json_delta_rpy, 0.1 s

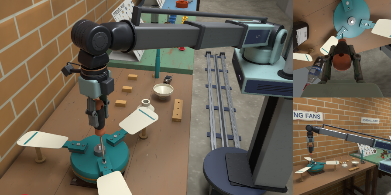R 652 752 1155, 0 0 -100, -34 -94 0, 34. Base. Camera 449 1321 1601, 11 -83 -54, -99 -14 2

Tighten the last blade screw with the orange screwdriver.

{"arm": {"position": {"x": 0.1, "y": -0.7, "z": -0.3}, "rotation": {"roll": 0.0, "pitch": 0.0, "yaw": -10.4}, "grip": 0.26}}
